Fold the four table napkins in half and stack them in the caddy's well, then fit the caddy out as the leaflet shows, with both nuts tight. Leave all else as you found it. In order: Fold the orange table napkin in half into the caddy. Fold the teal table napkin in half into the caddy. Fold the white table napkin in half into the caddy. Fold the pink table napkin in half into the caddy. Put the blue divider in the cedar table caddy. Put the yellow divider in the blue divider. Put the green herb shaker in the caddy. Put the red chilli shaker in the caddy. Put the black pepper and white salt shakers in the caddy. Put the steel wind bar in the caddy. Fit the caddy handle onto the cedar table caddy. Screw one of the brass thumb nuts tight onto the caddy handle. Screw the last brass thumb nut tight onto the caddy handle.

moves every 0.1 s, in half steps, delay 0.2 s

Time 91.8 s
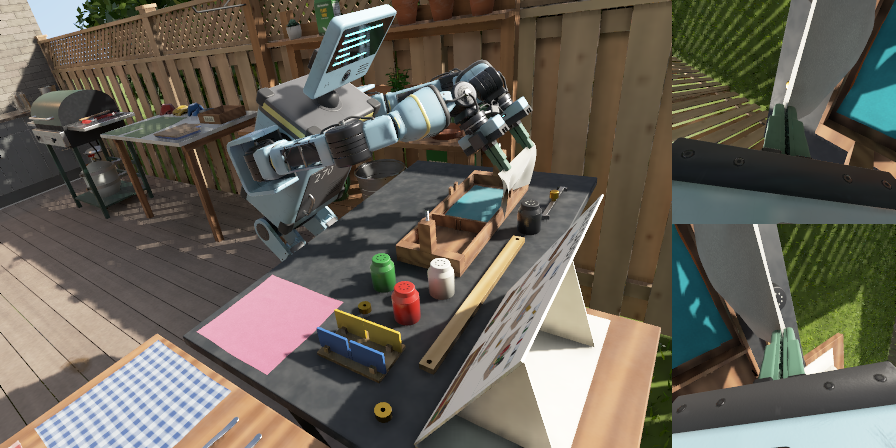C528 R591614495545582465564443449002e494576488 L618613528545582464436557551002e591583624

R486530505e494504490 L487530509
R481524509 L482526514
R478520513 L479520517
R475520514 L476518518
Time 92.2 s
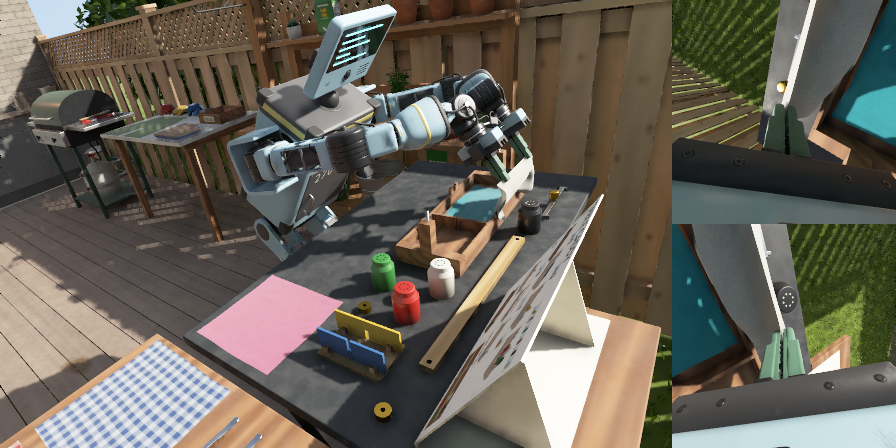C528 R590622496545582465564443449002e494579486 L617621529545582464436558551002e592587626

R473518515 L474520518
R473518515 L474520520
R475518516 L476518520
R475520516 L476518520
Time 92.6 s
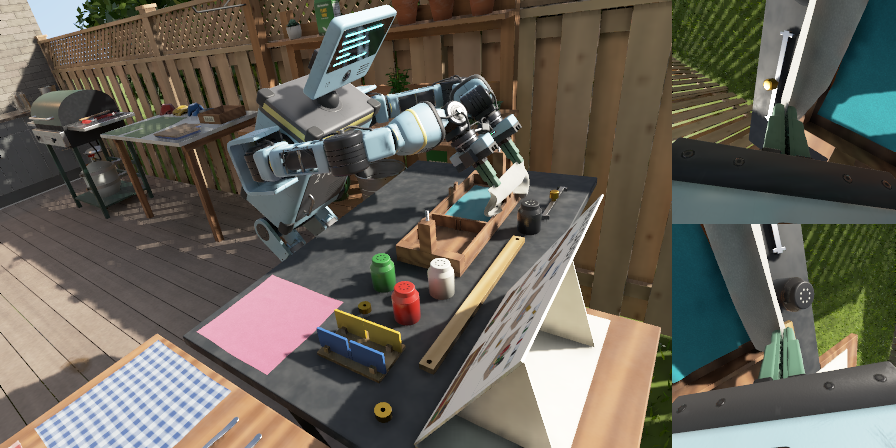C528 R586626500545582465564443449002e492580484 L612625533545582464436558551002e592589629

R475518516 L476518520
R475518516 L474518520
R475518516 L474518520e500502515
R475518516 L474520520e500502515
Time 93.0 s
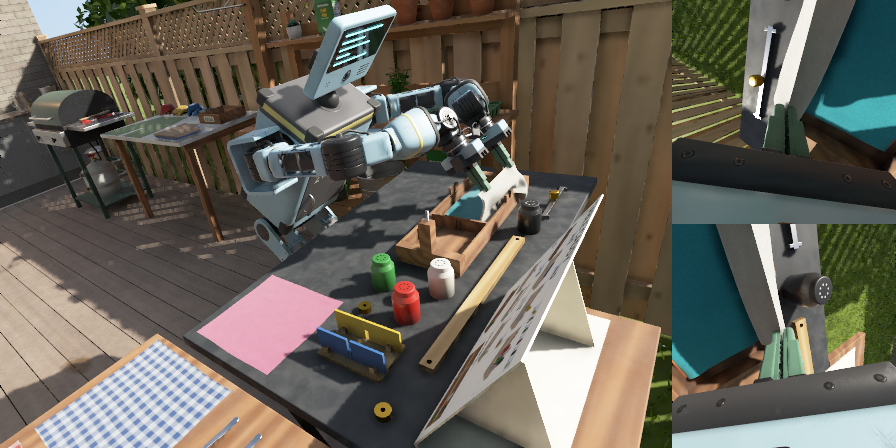C528 R580630504545582465564443449002e490582481 L606629537545582464436558551002e592592634

R475518516 L474518520e500504515
R475518516498500499500 L474518520e500508515
R474518518 L476518520e500504516
R474518518 L476518520e499506512
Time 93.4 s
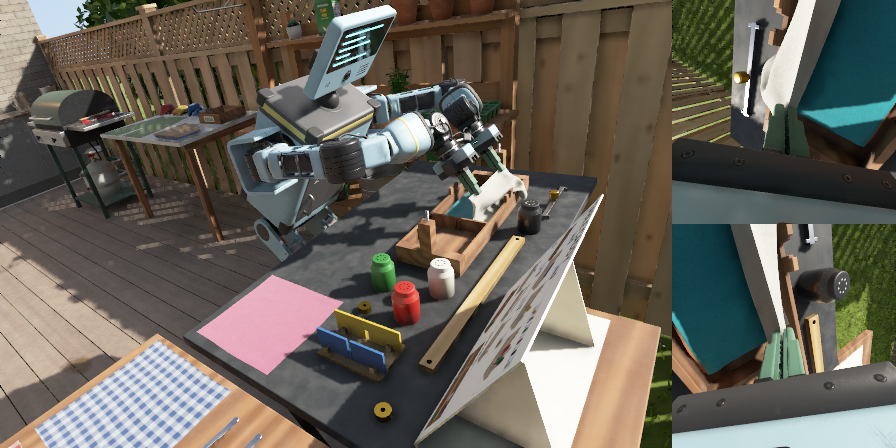C528 R575634508545582465564443449002e489583480 L602632541545582464436558551002e593592637

R475520516 L476518520e499508510
R475520516 L474520520
R474518518 L474518520
R474516518e500502500 L474516520
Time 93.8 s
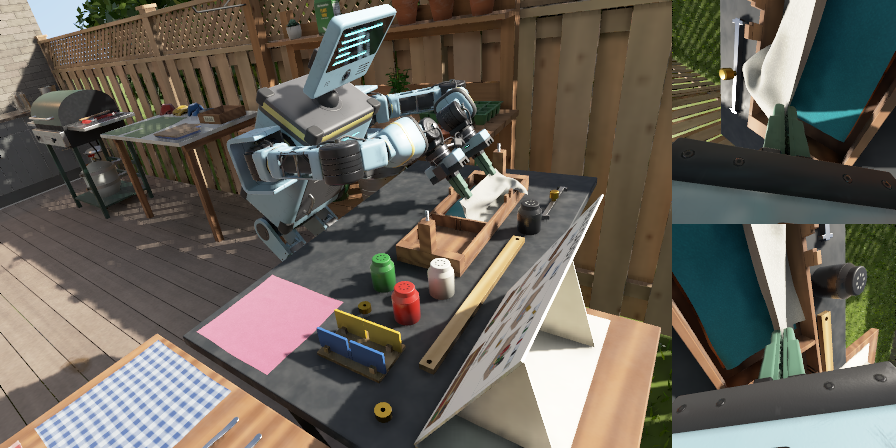C528 R570638512545582464564442449002e488585479 L596637545545582464436558551002e592594640

R475518516 L476518520
R477518517 L476518520
R479518515 L478518519
R482514514 L481514516
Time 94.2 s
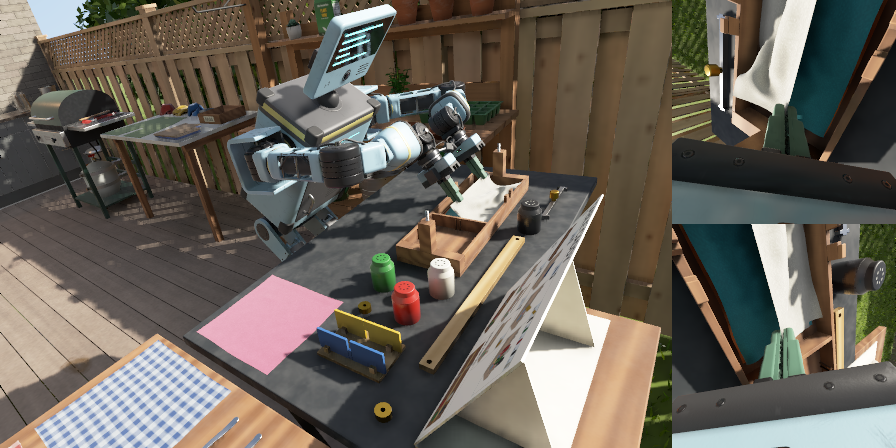C528 R564642516545582464564442449002e488586479 L591641549545582464436558551002e592596643

R485510508 L487510511
R490506506 L492506506
hold
hold
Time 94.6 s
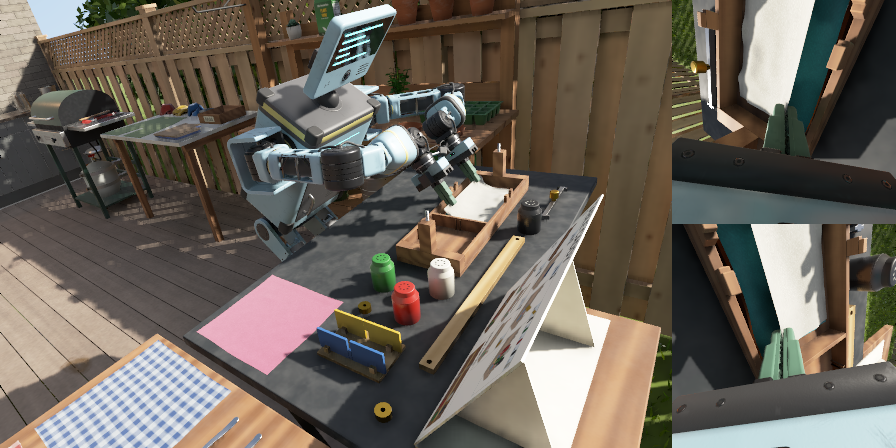C528 R561644519545582464564442449002e488587479 L588643552545582464436558551002e592597644

L499500502
hold
R501500498500500500512 L499500502500500500512
hold
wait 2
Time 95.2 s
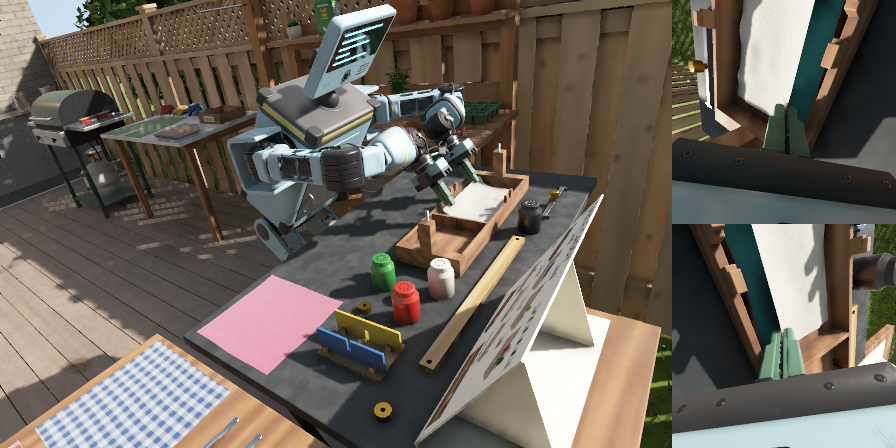C528 R561645519545582464564443449012e488587479 L587644553545582464436558551009e592597644

hold
hold
R499498502 L498498499
R495490505500500500503 L493488502500500500503
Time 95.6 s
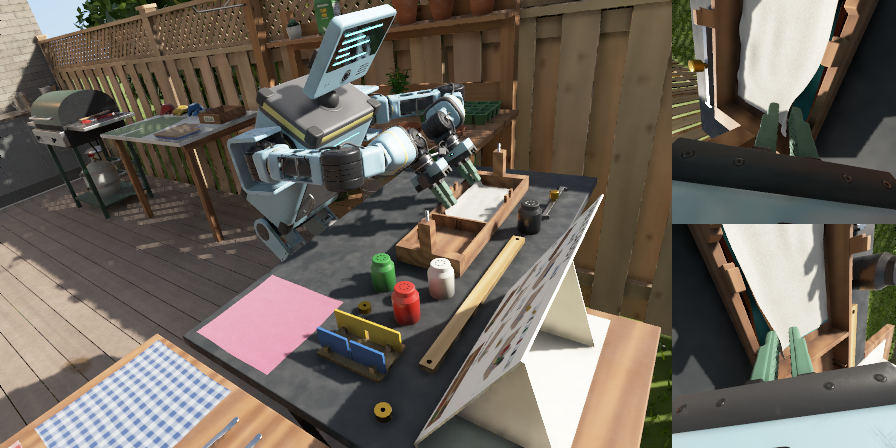C528 R561645519545582464564443449014e488587479 L587644553545582464436558551014e592597644

R487480509500502500504 L488480507500500500504
R485474510e501478504 L487474511
R487474511 L487474511
R487476511 L487474511
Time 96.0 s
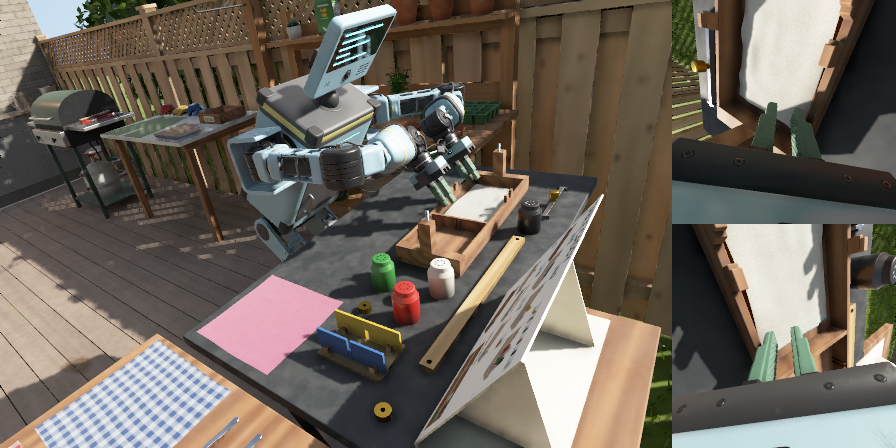C528 R559642520545582464564442449018e488585479 L586641554545582464436558551018e592596645

R487476509 L487476509502498501500e500482500
R493486504 L492486506e500484500
R498494501500500500503 L495496503500500500503
hold
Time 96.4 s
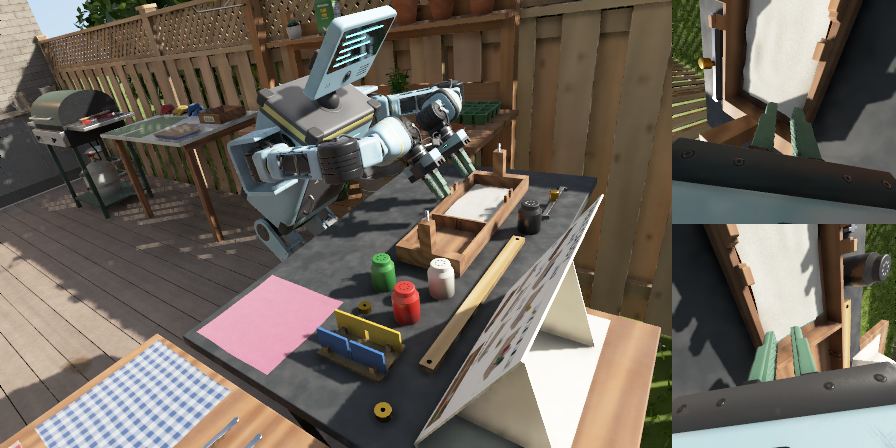C528 R556637522545582464564442449018e488581479 L583635556545582464436557551018e592593645

hold
hold
hold
R492498500501500502500 L492496500503500503500
R479494501504500507507 L481494501504500507507
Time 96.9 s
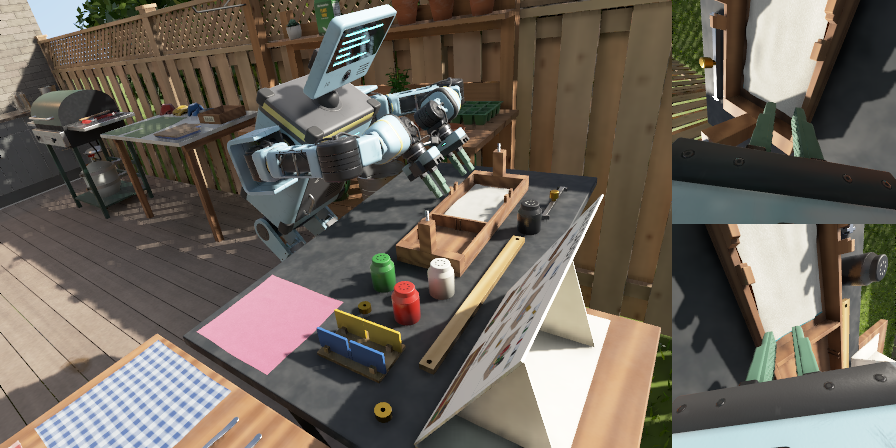C528 R556636522545582464564443449021e488581479 L583635556545582464436558551021e592593645

R460488502509500511500 L461488500507500512500
R441484505512500516509 L442482501512500516512
R425484502516500519500 L426480498516500519500
R416486498517500521503 L416484496517500521500
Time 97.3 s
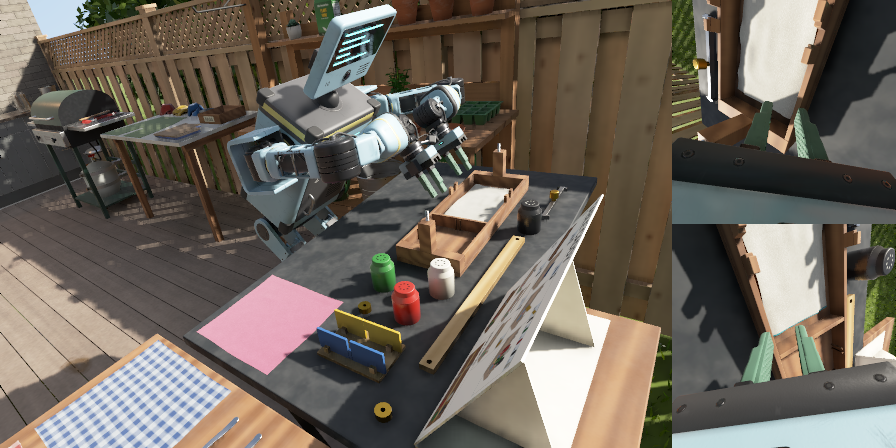C528 R552635523541585467566447447028e486581477 L578634556541585467433552553028e592592643

R412494488517500521500 L412492487517500521500e497482427
R410502482515498521503 L413500478516500519506e493484419
R410508473514500518500 L410508473514500518500e486490413
R411512470512500518503 L411510470514500518500
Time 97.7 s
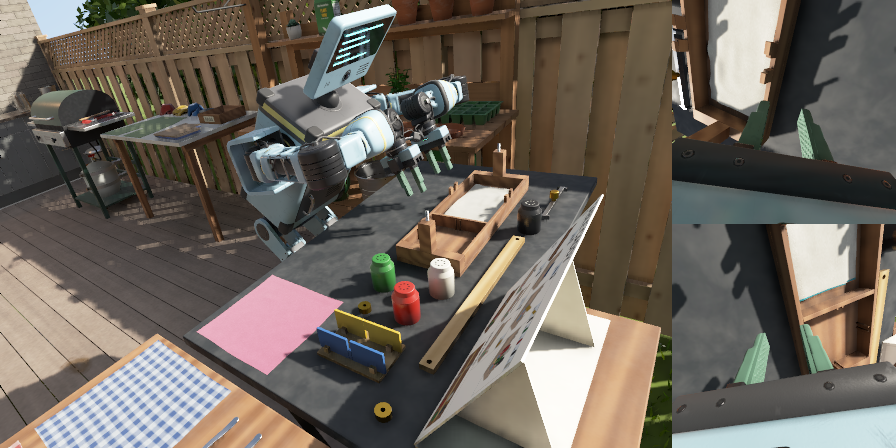C528 R535632522529593477572464442039e476581470 L561631555528593478427536558035e592588630

R409516469514500518500 L409514469514500518500
R409516469514500518503 L411514468512500516506
R409514469512500518500 L409514467512500516500
R411512470512500516503e407512475 L411512468512500516500
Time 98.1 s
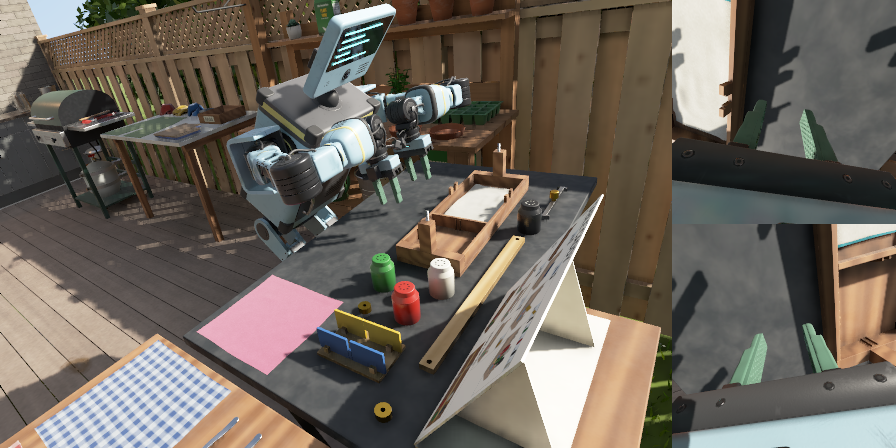C528 R513635516515598489577481439048e456585459 L540633549514598489423518561047e587588606

R419512472512500516500e412508482 L419510472510500515500
R430510477511500513500 L430510477509500513500
R450506484506500510500 L451506482506500510500
R472504490502500507500 L472504490504500507503
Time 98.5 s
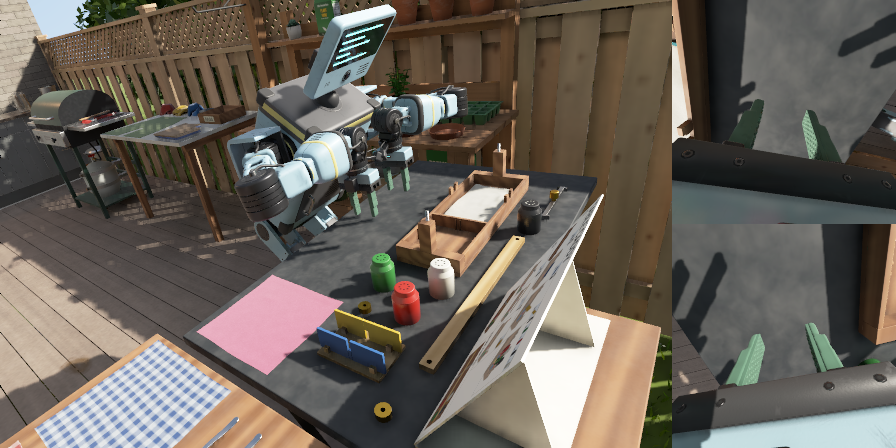C528 R495637509504600497578495438051e437587455 L521636542504600498422504562047e579590590

R489502495 L488502497
R496502499
hold
R500500500
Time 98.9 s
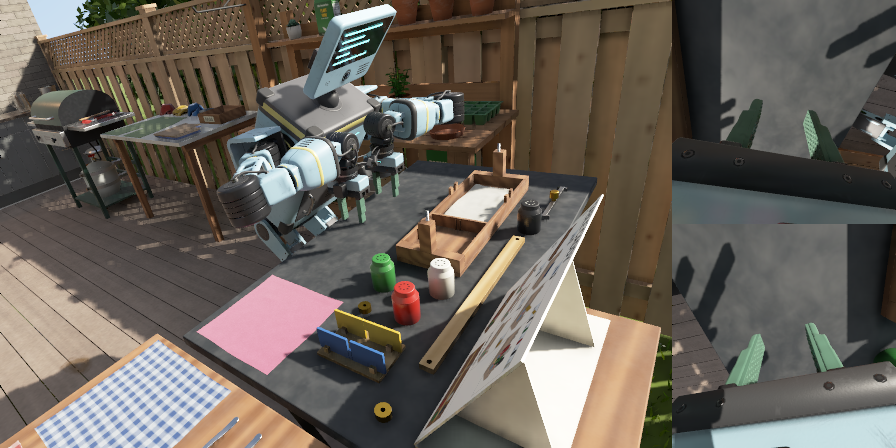C528 R489638507500600500578500438051e433588455 L516637541499600501422499562050e577591588

hold
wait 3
B500498500
B500495500
L499500498 B500492500
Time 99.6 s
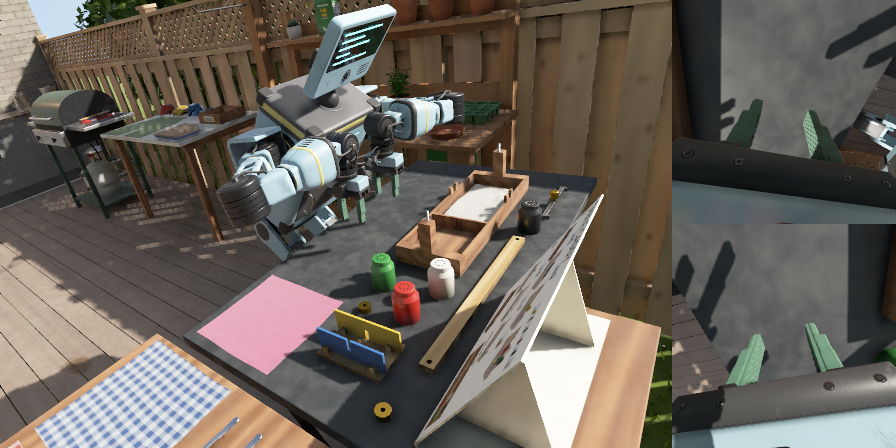C528 R489638507500600499578500438051e433588455 L516637541499600501422499562050e577592587

L499500498 B500490500
B500487500
B500484500
B500481500
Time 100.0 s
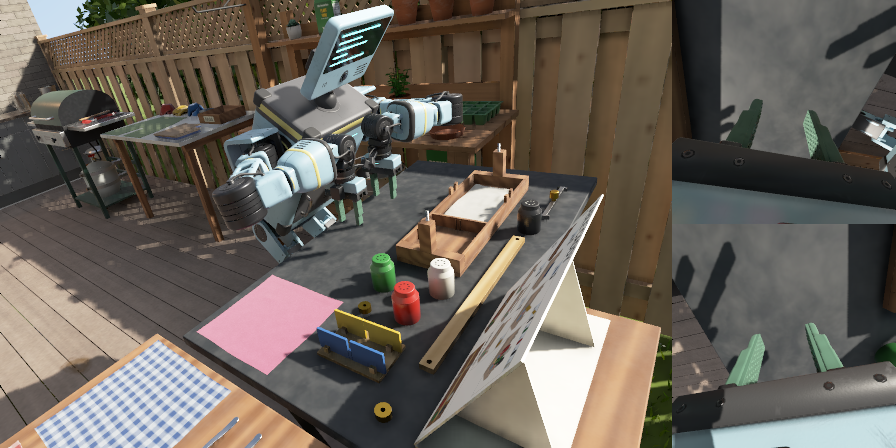C528 R487638505500600499578500438051e431588452 L513637538499600501422499562050e575592585

B500478500
B500475500
B500474500
B500471500
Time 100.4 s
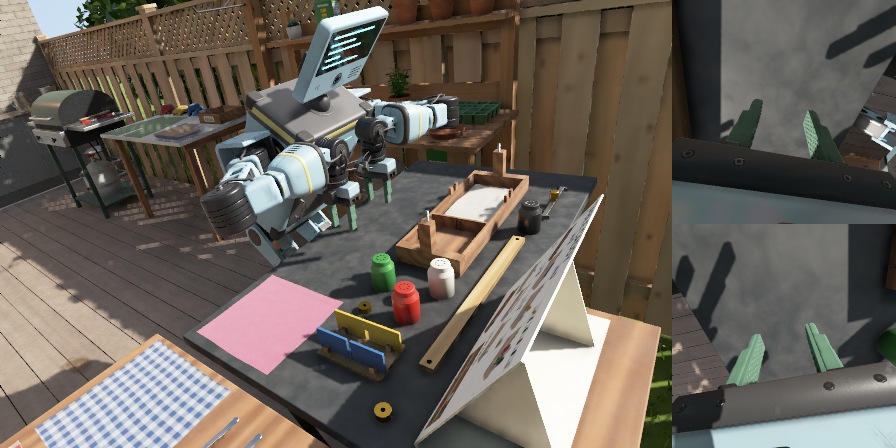C528 R481638497500600499578500438051e425588444 L507637530499600501422499562050e568592577

B500469500
B500467500
B500466500
B500464500
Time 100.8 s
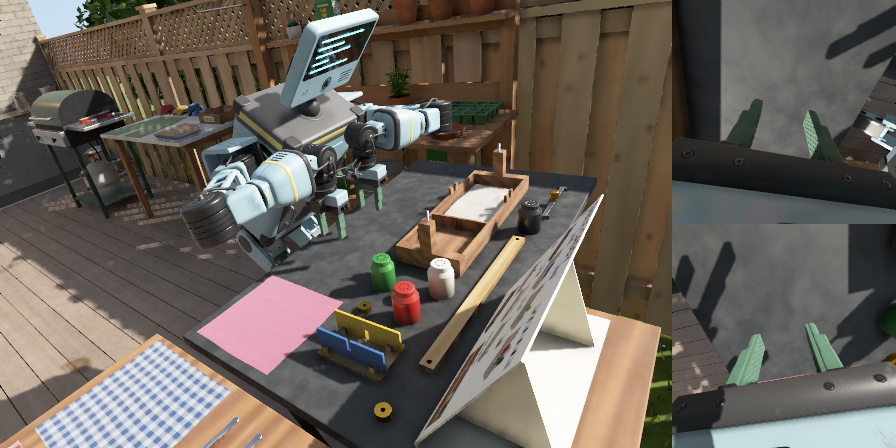C528 R474638488500600499578500438051e419588437 L500637521499600501422499562050e562592570

B500463500
B500462500
B500461500
B500460500
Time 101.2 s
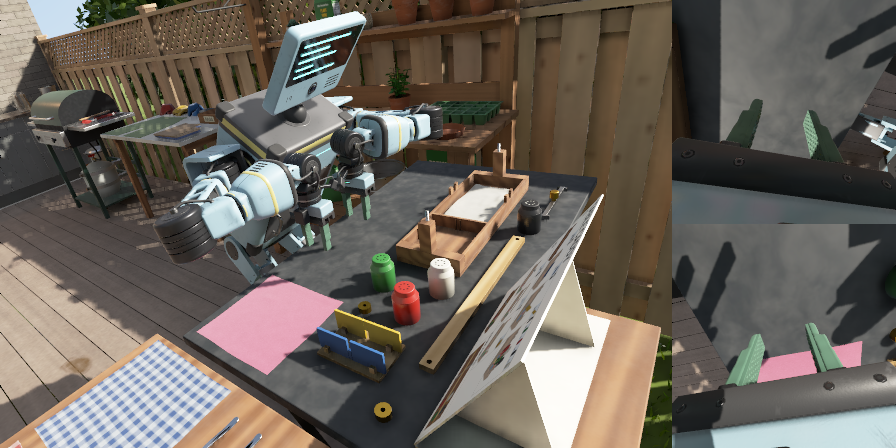C528 R462638474500600499578500438051e406588422 L489637508499600501422499562050e550592555

B500460500
B500460500
B500460501
B500460501
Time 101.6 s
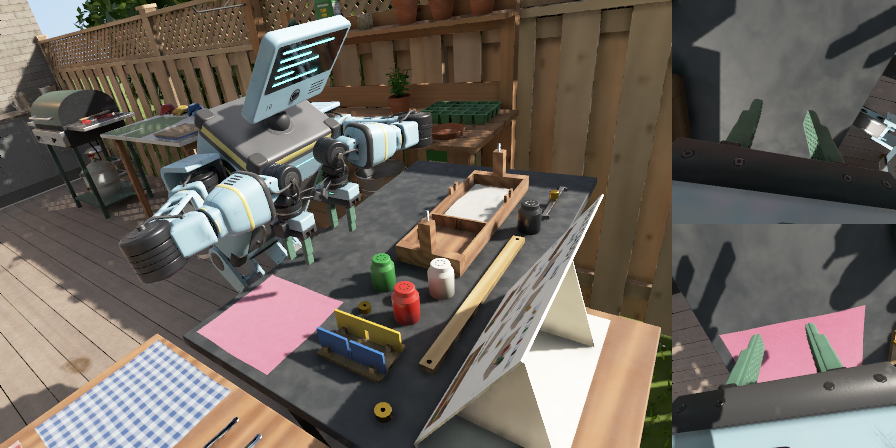C528 R452638461500600499578500438051e396588408 L478637494499600501422499562050e540592541

B500461500
B500462500
B500463500
B500464500
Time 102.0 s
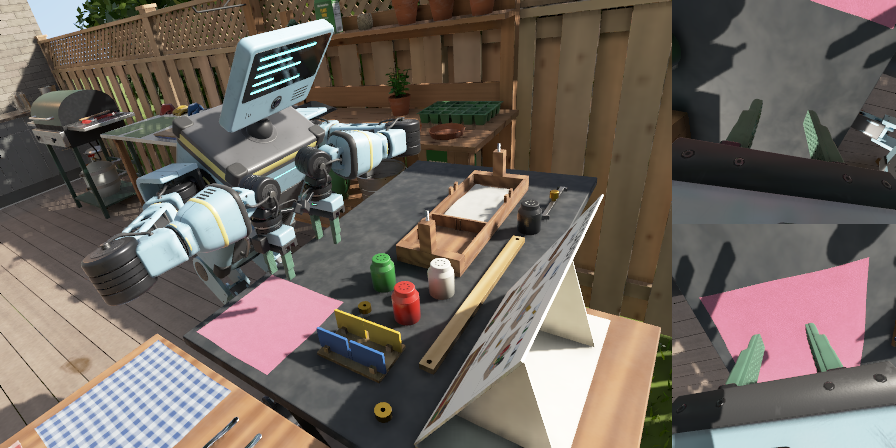C528 R441638448500600499578500438051e385588395 L468637481499600501422499562050e529592528

B500465500
B500467500
B500469500
B500471500
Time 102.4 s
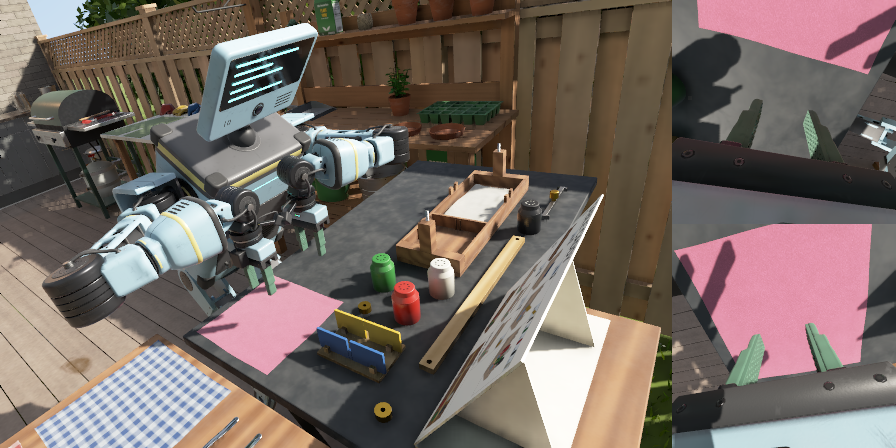C528 R433638437500600499578500438051e378588386 L459637471499600501422499562050e522592519

B500473500
B500476500
B500478500
B500481500
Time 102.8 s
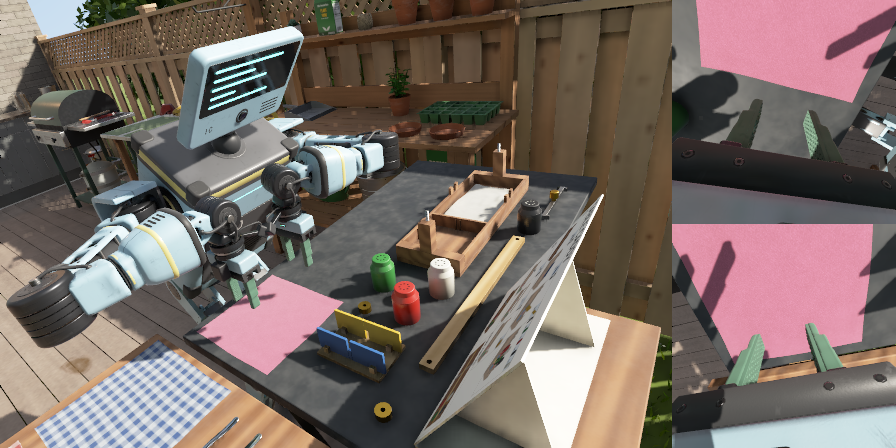C528 R424638427500600500578500438051e369588374 L451637460499600501422499562050e512592507

B500484500
B500487500
B500490500
B500492500
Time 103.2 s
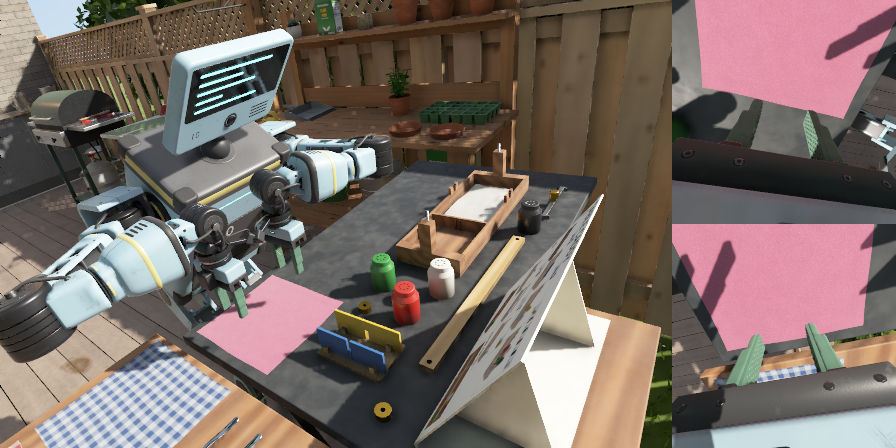C528 R420638421500600500578500438051e364588369 L447637455499600501422499562050e508592502

hold
hold
hold
hold
